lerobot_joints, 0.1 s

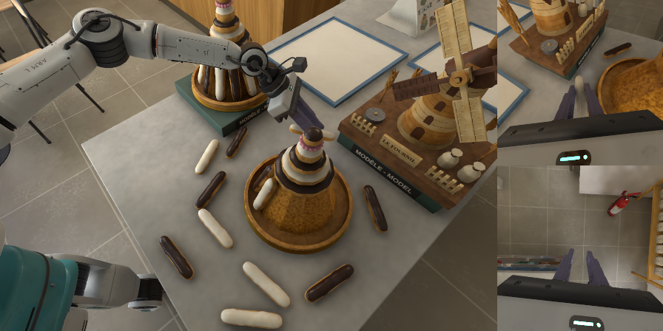R joints 140 43 -122 81 -72 101 88, 503 -364 315, 13 -22 -97, -87 -50 0, 32. L joints 97 55 -116 60 -55 35 -27, 699 430 71, 64 -24 -73, -30 -95 4, 24. Torso joints 375. Base. Camera 514 -5 608, -1 54 -84, 100 -5 -5
{"right_j1.pos": 140.3, "right_j2.pos": 43.2, "right_j3.pos": -122.2, "right_j4.pos": 80.8, "right_j5.pos": -72.0, "right_j6.pos": 101.0, "right_j7.pos": 87.7, "right_grip.pos": 25, "left_j1.pos": 97.1, "left_j2.pos": 54.7, "left_j3.pos": -116.0, "left_j4.pos": 60.1, "left_j5.pos": -54.8, "left_j6.pos": 35.2, "left_j7.pos": -27.2, "left_grip.pos": 19, "t1.pos": 375.1, "forward.pos": 0.0, "left.pos": 0.0, "turn_left.pos": 0.0}

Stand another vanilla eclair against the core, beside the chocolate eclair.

{"right_j1.pos": 140.3, "right_j2.pos": 43.2, "right_j3.pos": -122.1, "right_j4.pos": 80.8, "right_j5.pos": -72.0, "right_j6.pos": 101.0, "right_j7.pos": 87.7, "right_grip.pos": 25, "left_j1.pos": 104.2, "left_j2.pos": 50.2, "left_j3.pos": -124.5, "left_j4.pos": 59.2, "left_j5.pos": -60.0, "left_j6.pos": 42.8, "left_j7.pos": -7.1, "left_grip.pos": 16, "t1.pos": 375.1, "forward.pos": 0.0, "left.pos": 0.0, "turn_left.pos": 0.0}
